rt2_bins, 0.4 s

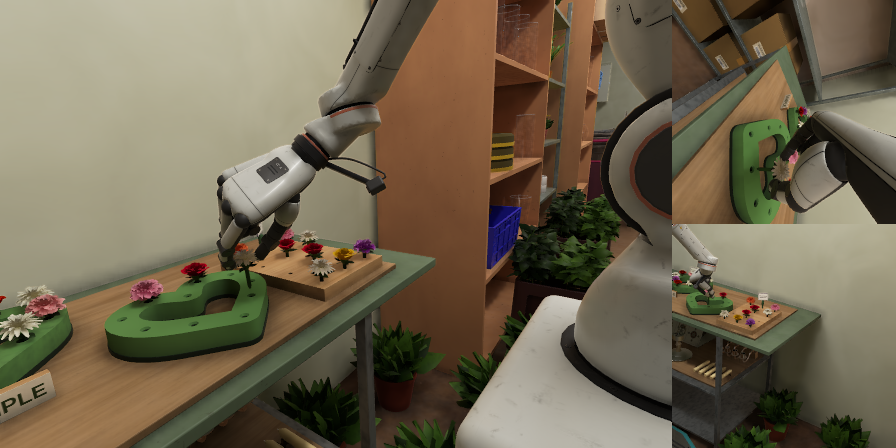R 603 58 127, 57 -4 -82, 8 100 0, 21, tips 22 38 176, 22 96 178, 9 64 89, -14 61 79, -31 60 72. Base. Camera 92 404 318, 64 -73 -24, -76 -65 -6

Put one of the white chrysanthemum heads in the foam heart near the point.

0 128 127 120 133 125 128 243 128 128 128 128 128 128 128 128 128 128 128 128 128 128 128 128 128 128
